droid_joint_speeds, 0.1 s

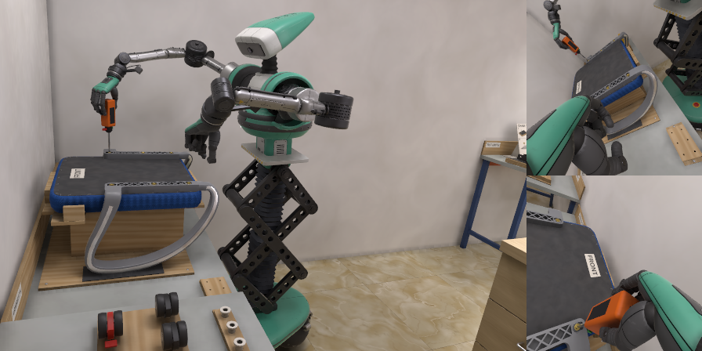R joints -51 135 44 76 140 -48 -36, 600 -250 442, -2 -1 -100, 71 71 -2, 36, tips 15 17 124, 21 68 126, 5 68 125, -13 63 122, -27 63 110. L joints 58 96 -49 93 131 -89 -81, 365 447 436, 1 0 -100, -16 99 -1, 13, tips 17 -27 106, 17 -66 107, 6 -43 74, -10 -41 65, -21 -39 59. Torso joints 294. Base. Camera 622 1466 739, -37 -88 -30, -93 36 10

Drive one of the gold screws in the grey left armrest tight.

[-0.02, 0.01, 0.01, -0.02, 0.01, 0.01, -0.01, 0.78, 0.000, 0.000, 0.000, 0.000, 0.000, 0.000, 0.000, 0.000, 0.000, 0.000, 0.000, 0.000, 0.000, 0.000, 0.000, 0.00, 0.00, 0.00, 0.00, 0.00, 0.00, 0.00, 0.87, 0.000, 0.000, 0.000, 0.000, 0.000, 0.000, 0.000, 0.000, 0.000, 0.000, 0.000, 0.000, 0.000, 0.000, 0.000, 0.000, 0.000, 0.000, 0.00]
